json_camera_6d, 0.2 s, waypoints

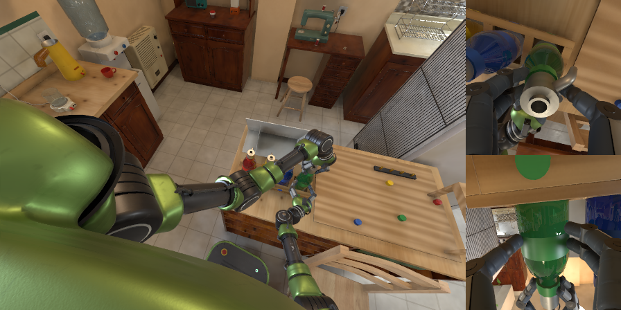R 358 155 917, 31 -69 66, -95 -27 16, 51, tips 0 -34 145, 12 34 146, -12 36 146. L 371 76 847, -6 52 85, 99 14 -2, 31, tips 0 24 144, 12 -25 146, -12 -24 146. Base. Camera 965, 0 -53 -85
{"right": {"position": [0.358, 0.155, 0.917], "rotation": [-0.062, 0.676, 0.735, -0.950, -0.265, 0.165], "gripper": 0.051, "thumb": [0.000, -0.034, 0.145], "index": [0.012, 0.034, 0.146], "middle": [-0.012, 0.036, 0.146]}, "left": {"position": [0.371, 0.076, 0.847], "rotation": [0.131, -0.840, 0.526, 0.990, 0.142, -0.019], "gripper": 0.031, "thumb": [0.000, 0.024, 0.144], "index": [0.012, -0.025, 0.146], "middle": [-0.012, -0.024, 0.146]}, "base": [0.000, 0.000, 0.000]}

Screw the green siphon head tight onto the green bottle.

{"right": {"position": [0.359, 0.155, 0.918], "rotation": [-0.062, 0.676, 0.734, -0.950, -0.265, 0.164], "gripper": 0.057, "thumb": [0.000, -0.037, 0.145], "index": [0.012, 0.037, 0.146], "middle": [-0.012, 0.039, 0.146]}, "left": {"position": [0.371, 0.076, 0.848], "rotation": [0.132, -0.840, 0.526, 0.989, 0.143, -0.020], "gripper": 0.016, "thumb": [0.000, 0.006, 0.138], "index": [0.012, -0.008, 0.141], "middle": [-0.012, -0.007, 0.141]}, "base": [0.000, 0.000, 0.000]}
